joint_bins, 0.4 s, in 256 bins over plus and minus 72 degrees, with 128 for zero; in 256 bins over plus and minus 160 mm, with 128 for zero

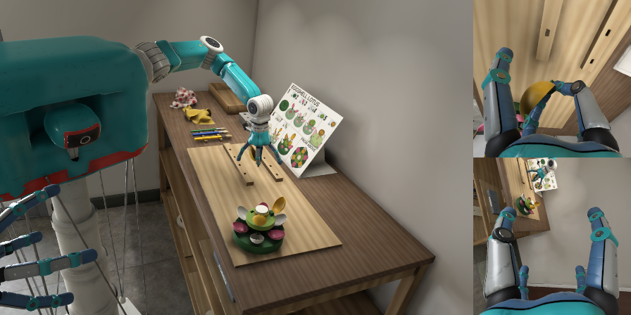R joints 79 70 -82 87 -3 60 154, 490 -176 429, -6 97 -24, 92 15 37, 126, tips 0 -73 123, 72 0 123, 0 72 123, -72 0 123. L joints -48 79 20 111 -106 62 128, 202 602 128, 9 4 -100, -54 84 -1, 9, tips 0 10 122, 76 0 121, 0 -12 122, -76 0 121. Torso joints 601. Base. Camera 863 -262 769, -58 64 -51, 71 70 8

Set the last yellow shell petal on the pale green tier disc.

128 128 128 128 128 128 128 255 128 128 128 128 128 128 128 128 128 128 128 128 169 139 96 141 128 137 133 0 128 128 128 128 128 128 128 128 128 128 128 128 128 128 128 128
